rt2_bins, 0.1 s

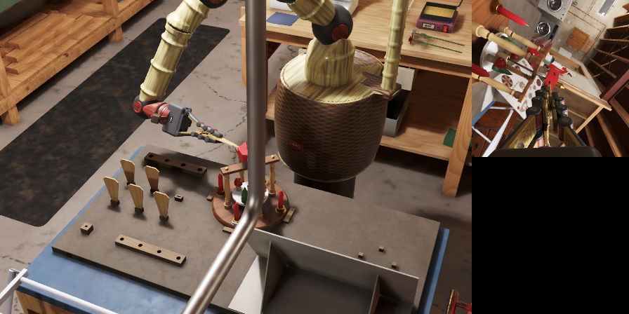R 539 -54 228, -5 100 0, -51 -2 86, 2. Base. Camera 1538 907 1245, -59 -52 -62, -65 76 -3

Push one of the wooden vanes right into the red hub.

0 128 130 128 128 128 129 255 128 128 128
